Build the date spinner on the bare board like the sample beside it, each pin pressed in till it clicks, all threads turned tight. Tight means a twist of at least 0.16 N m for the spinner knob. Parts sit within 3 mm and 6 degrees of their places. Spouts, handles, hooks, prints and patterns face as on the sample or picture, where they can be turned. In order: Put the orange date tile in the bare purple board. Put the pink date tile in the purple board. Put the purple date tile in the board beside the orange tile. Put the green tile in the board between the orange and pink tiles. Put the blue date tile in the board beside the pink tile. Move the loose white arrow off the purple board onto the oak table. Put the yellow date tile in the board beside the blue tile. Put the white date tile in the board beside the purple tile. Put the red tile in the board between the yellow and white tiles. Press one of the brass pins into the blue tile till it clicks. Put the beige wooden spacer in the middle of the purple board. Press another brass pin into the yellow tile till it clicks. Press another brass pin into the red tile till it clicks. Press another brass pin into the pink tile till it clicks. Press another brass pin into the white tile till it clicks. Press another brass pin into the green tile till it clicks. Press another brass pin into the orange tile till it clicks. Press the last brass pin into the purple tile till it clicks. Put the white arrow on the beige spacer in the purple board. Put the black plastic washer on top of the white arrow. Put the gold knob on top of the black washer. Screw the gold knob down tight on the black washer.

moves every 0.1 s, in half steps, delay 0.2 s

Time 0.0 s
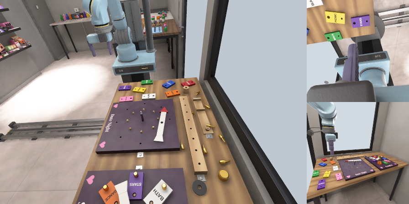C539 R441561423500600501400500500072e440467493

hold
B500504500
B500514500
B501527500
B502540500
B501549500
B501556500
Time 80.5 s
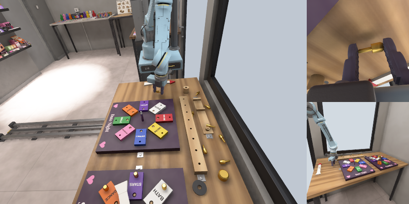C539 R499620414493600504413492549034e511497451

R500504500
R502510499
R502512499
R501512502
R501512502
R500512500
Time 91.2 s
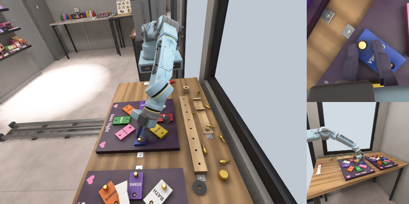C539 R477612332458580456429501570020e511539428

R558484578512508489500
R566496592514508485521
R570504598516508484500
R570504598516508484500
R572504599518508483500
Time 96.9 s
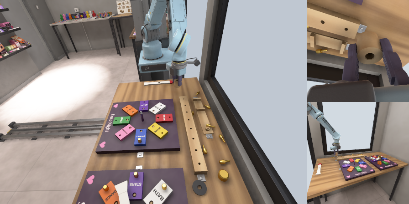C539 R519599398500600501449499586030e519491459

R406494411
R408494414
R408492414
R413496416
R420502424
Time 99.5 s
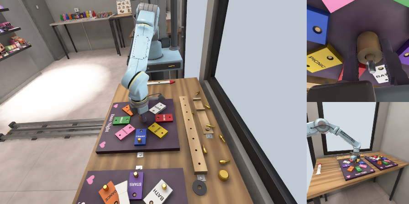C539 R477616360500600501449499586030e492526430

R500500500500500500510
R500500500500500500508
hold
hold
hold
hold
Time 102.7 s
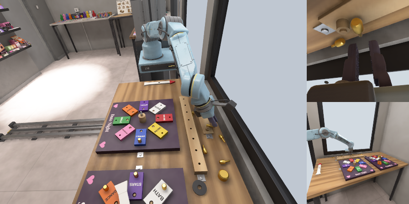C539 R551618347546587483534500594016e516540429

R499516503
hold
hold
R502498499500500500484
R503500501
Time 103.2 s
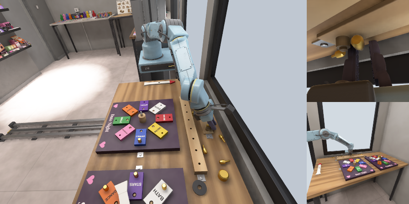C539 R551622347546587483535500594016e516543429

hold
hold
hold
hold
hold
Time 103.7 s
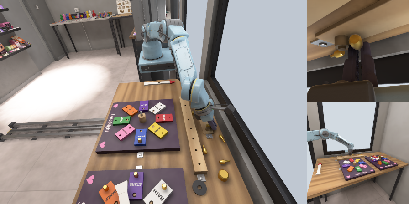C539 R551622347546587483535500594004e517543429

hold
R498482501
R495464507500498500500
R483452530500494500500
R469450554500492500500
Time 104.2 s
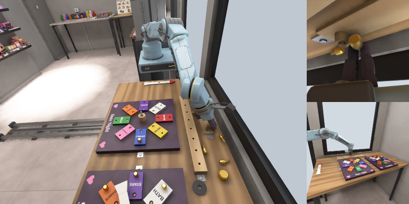C539 R551620347546587483535500594004e517542429

R456468576500488500500
R449496589500486500500
R443508599502486499500
R438508609503484501500e451432528
R437508612503482501500
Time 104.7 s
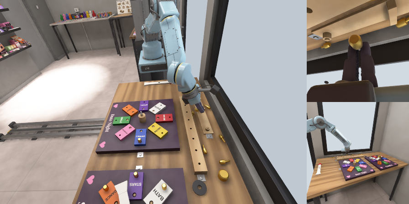C539 R539613369549587488524500597004e507515437

R439508611502482499500
R436508610500482500500
R436508610501482502500
R439510608503482501500
R443514602502484499500
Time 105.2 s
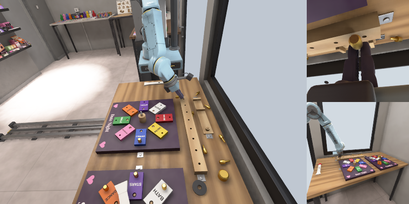C539 R524614396550587495510500600004e494503443

R457520575500488500500
R475524542
R489520518503496501500
hold
R498502501500500500500
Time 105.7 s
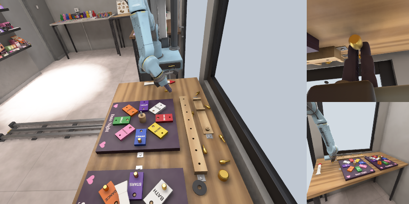C539 R513619417550587501499500600004e480498447

hold
hold
R502504499
R502508499
R502512499
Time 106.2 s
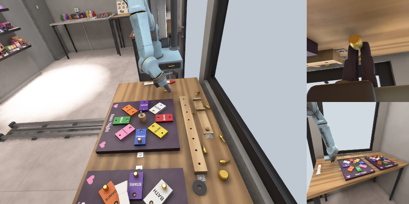C539 R512620417550587501498499600004e479499446

R500514500
R500514500
R500510500
R500506500
hold
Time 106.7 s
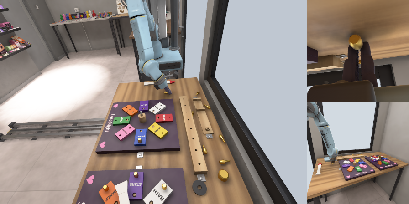C539 R513623417550587501499499600004e478502445

hold
R500500500500500500510
R500500500500500500506
hold
hold
hold
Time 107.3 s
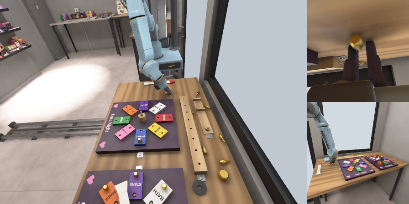C539 R513623417550587501498499600012e478502444

hold
hold
hold
R500490500
R499476498499500498500
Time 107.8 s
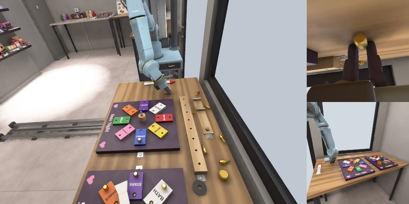C539 R513623417550587501498499600012e478502444

R496458498499500489500
R490452494502500478500
R481476495502500462500
R476504495502500451512
R476514495500500456500
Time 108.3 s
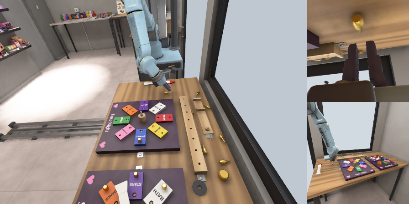C539 R511614416560580501498500600012e470500447

R485510497499500470500
hold
R497502499500500496500
R500500500
hold
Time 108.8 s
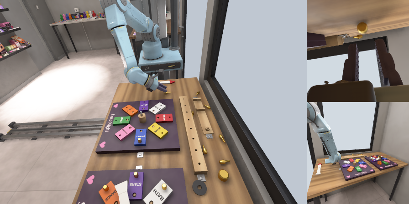C539 R507617415580560501499500600024e454510445

hold
hold
R499512503
R498524505
R499528503
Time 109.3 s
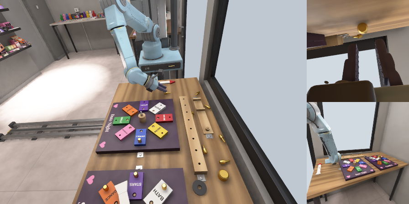C539 R507617415580560501498500600024e454511445

R499524503
R499514503
hold
hold
R500500500502502499482
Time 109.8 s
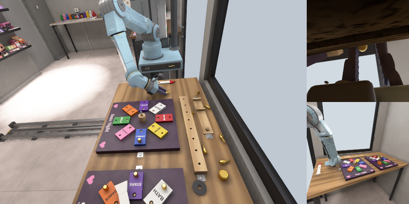C539 R507622416580560501498500600024e452516443

hold
R500500500500500500500
hold
hold
hold
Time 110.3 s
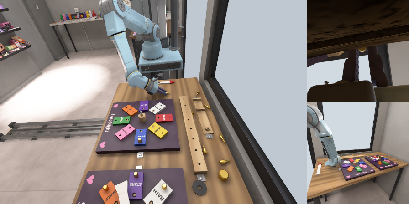C539 R507622416580560501499500600013e452516443

hold
hold
R500482500
R501462497501498502500
R499442487500494512500
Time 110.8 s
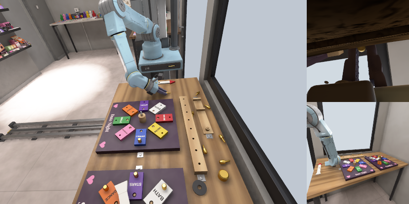C539 R507622416580560501499500600012e452516443

R497434467498490522500
R497452437497480539500e588448510
R491478411492472555500
R488494394488468564500
R488496385484466569500
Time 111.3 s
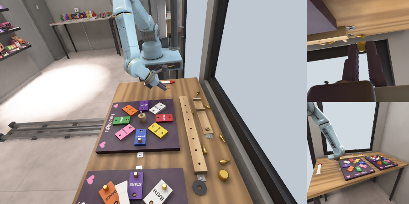C539 R505609406564576509487500599012e466502447

R486498374477464573500
R484500371470464572500
R485496364463462572500
R487494360459460569500
R488494365457462566500
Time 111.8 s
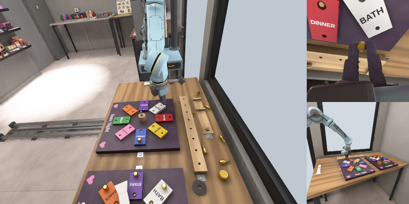C539 R501607373502600501455500589012e500508440

R492498380456466557500
R494504404462472542500
R497516442477482524500
R498518471488490511500
hold
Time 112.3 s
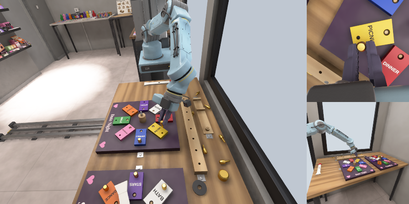C539 R498606342459583461430499572012e522527436

hold
R498502501
hold
hold
R498506501
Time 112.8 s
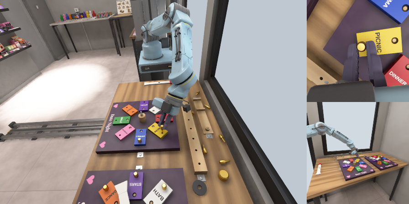C539 R498608340458580457428499570012e524531435

R499510503500502500500
R499514503
R500516500
R499520498
R499520498
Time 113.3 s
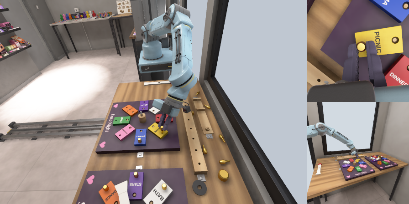C539 R498611340458580458429500570012e524532435

R500524500
R500530500
R500526500
R500530500
R500530500
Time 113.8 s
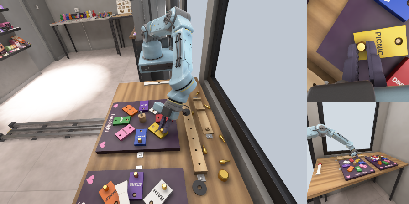C539 R498614340457579457429500570012e525535434

R498528501503500498500
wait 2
R500512500
R500504500503500498510
R498502501503500498508
hold
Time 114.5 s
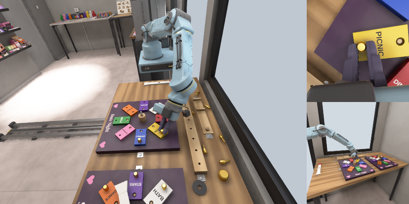C539 R498615340457579457429499570012e525536433

hold
hold
hold
R500488500
R503472501502502499500
R513452506506514494500
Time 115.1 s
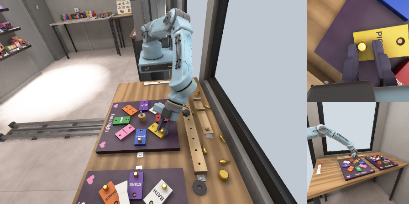C539 R498615340458580458429499570020e524536433

R527448512513528486500
R541470523520544475500
R547496533524556466500
R554512538524562461508
R565512546521570451500
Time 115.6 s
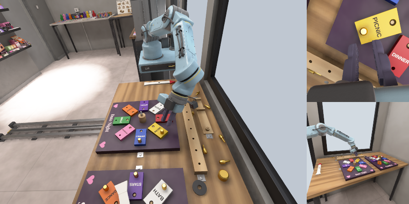C539 R504606344461590478449499586020e521536432

R571512540516576443500
R577510518509580440500
R579510490500578440500
R587508462491578439500
R587504446484574443500
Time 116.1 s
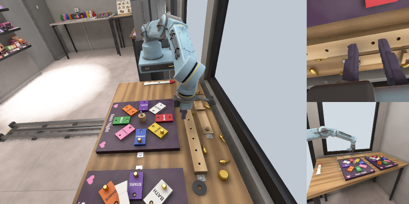C539 R521608352499600504507496600028e515540429

R578504447478566453500
R570502449474564457500
R560508459471556466500
R550522467473548472500
R540528477475540480500
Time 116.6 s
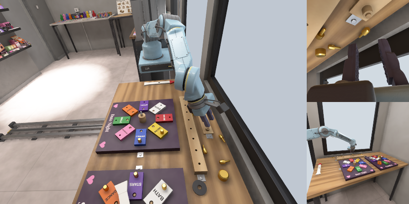C539 R543610339541587473566493575028e514538430

R520532486484526488500
R507530496493512495500
R502518499
hold
hold
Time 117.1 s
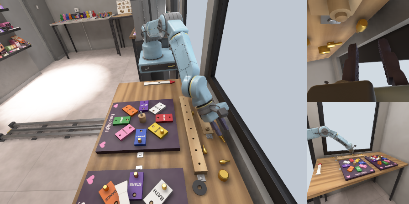C539 R551617334541573446584492553028e516537430

hold
R499512498
R499522498500498500500
R502528499
R503524501
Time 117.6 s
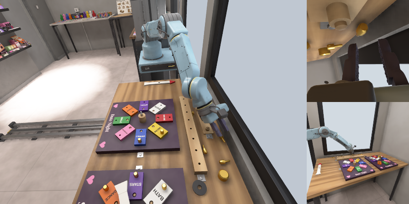C539 R552618334541573445584492553028e516538430

R501514502
R500504500
hold
R501502502500500500478
hold
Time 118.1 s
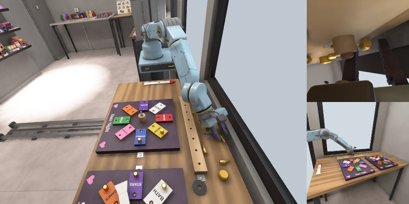C539 R552623334542573446584492554028e515542429

hold
hold
hold
hold
hold
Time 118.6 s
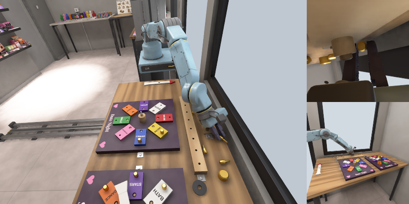C539 R552623334542573446584492554012e515542429

hold
R500484500
R498468505500498500500
R493450525500490500500
R487446546503482501500
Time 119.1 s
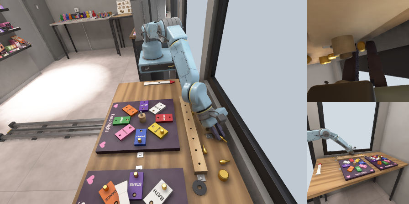C539 R552622334542573446584492554012e515541429

R480462578502472499500
R476486603500464500500
R473496614500458500500e390444512
R474496620502456499500e395458514
R471498620502456499500
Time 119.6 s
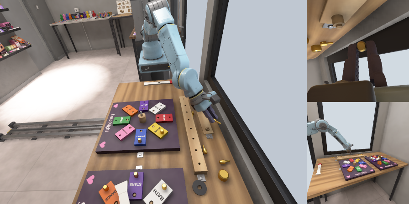C539 R547612353553573457568493573012e494520433

R470500618502456499500
R472500617502458499500
R470502618502458499500
R468500622502456499500
R469502619503456501500
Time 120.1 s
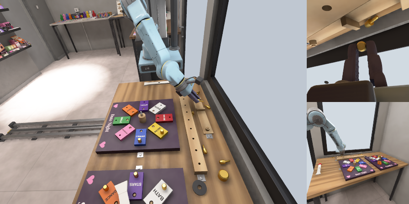C539 R541611383565573479538492592012e476513438

R473514607501460502500
R478530586500468500500
R485536555502480499500
R495532524502492499500
R499520507
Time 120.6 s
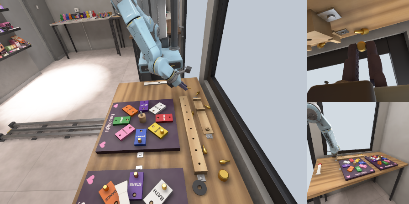C539 R533615413568573505501492600012e464510442

hold
hold
hold
R500504500
R500508500
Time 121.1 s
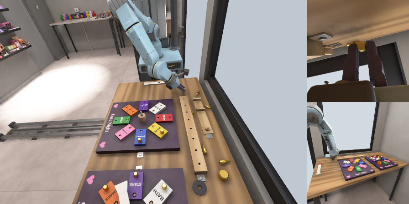C539 R532618415568573507499492600012e464512441

R500512500
R500514500500498500500
R500514500
R500512500
R500508500
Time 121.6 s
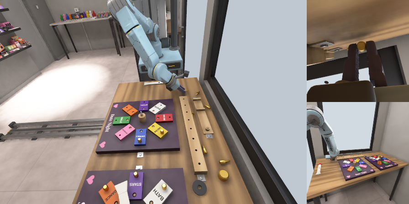C539 R532622415568572508498491600012e463515439

hold
hold
hold
R500500500500500500510
R500500500500500500508
hold
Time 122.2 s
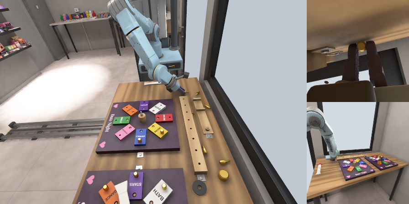C539 R533623415568572508498491600012e463516439

hold
hold
hold
R499486498
R499472498499500498500
R499464498494500490500e462494515
